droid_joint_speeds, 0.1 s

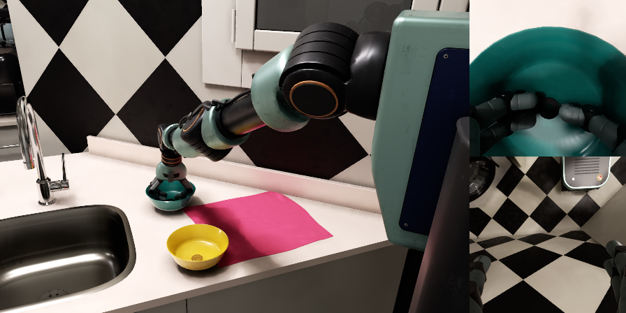R joints -21 136 122 -60 49 119, 411 -361 299, 0 0 -100, 0 100 0, 126, tips 0 -75 146, 12 74 147, -12 74 147. L joints 32 48 25 -140 61 -104, 442 734 17, 14 16 -98, 50 -86 -7, 21, tips 0 20 130, 12 -18 131, -12 -19 131. Torso joints 898. Camera -446 142 627, 84 36 -40, 40 -92 2

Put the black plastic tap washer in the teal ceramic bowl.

[0.00, 0.00, 0.00, 0.00, 0.00, 0.00, 0.00, 0.000, 0.000, 0.000, 0.000, 0.000, 0.000, 0.000, 0.000, 0.000, -0.19, 0.22, 0.53, 0.27, 0.60, 0.08, 0.69, 0.000, 0.080, 0.010, 0.000, -0.080, 0.000, 0.000, -0.080, 0.000, 0.000]
